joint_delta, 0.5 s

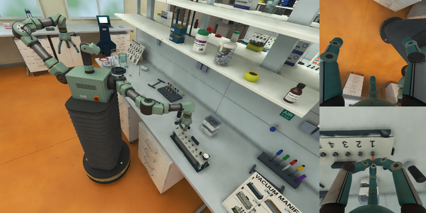R joints 85 140 -89 68 -114 101 72, -148 -767 1058, 6 -8 -99, 100 7 6, 7, tips 0 -10 146, 12 6 146, -9 6 145. L joints -1 140 26 105 -74 115 -99, 318 319 1366, 0 0 -100, 0 -100 0, 142, tips 0 82 147, 71 -41 147, -71 -41 147. Torso joints 446. Base. Camera -927 -545 1903, 77 -1 -64, 8 -99 11

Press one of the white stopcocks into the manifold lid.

R508484488466505507510493t501514492i477488484m518491488 B500500500
